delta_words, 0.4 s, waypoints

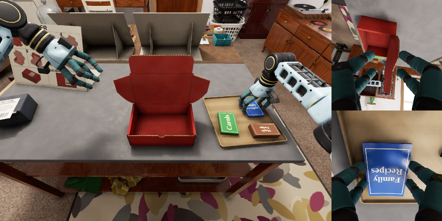R 394 505 470, 0 100 0, -99 0 -10, 71, tips 19 -43 131, 19 44 131, -19 43 131, -19 -44 131. L -235 296 403, 65 76 0, -13 11 98, 40, tips 19 28 131, 19 -28 131, -19 -28 131, -19 28 131. Base. Head 0 49. Camera 1310, 0 75 66, 100 0 0

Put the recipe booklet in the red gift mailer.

R left 20 up 80 near 20 cw 1 close 15t500504500i500494500m500493500r500507500 L right 0 tipaway 0t500499500i500500500m500500500r500500500 B500500500
